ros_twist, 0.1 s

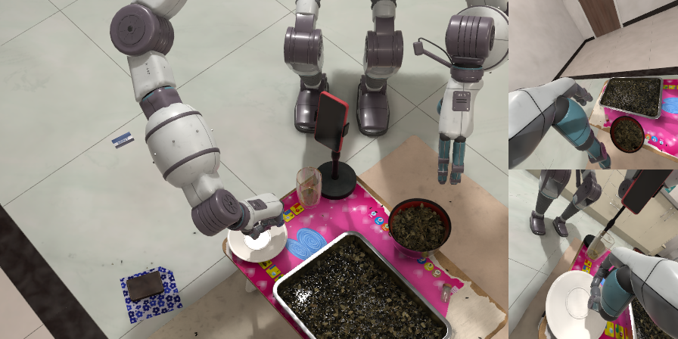R 684 -161 356, -1 6 -100, -63 78 5, 0, tips 24 49 133, 28 64 134, 9 56 78. L 636 234 659, 0 0 -100, -100 0 0, 119, tips 21 14 152, 30 -130 154, 6 -130 154. Camera 1689 31 2084, -56 -11 -82, -11 99 -6

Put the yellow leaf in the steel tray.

right_twist: {linear: {x: 0.080, y: 0.073, z: 0.077}, angular: {x: -0.07, y: 0.07, z: -0.38}}
right_gripper: {position: 0.000}
right_thumb: {thumb_x: 0.000, thumb_y: 0.000, thumb_z: 0.000}
right_index: {index_x: 0.000, index_y: 0.000, index_z: 0.000}
right_middle: {middle_x: 0.000, middle_y: 0.000, middle_z: 0.000}
left_twist: {linear: {x: 0.000, y: 0.000, z: 0.000}, angular: {x: 0.00, y: 0.00, z: 0.00}}
left_gripper: {position: 0.119}
left_thumb: {thumb_x: 0.000, thumb_y: 0.000, thumb_z: 0.000}
left_index: {index_x: 0.000, index_y: 0.000, index_z: 0.000}
left_middle: {middle_x: 0.000, middle_y: 0.000, middle_z: 0.000}
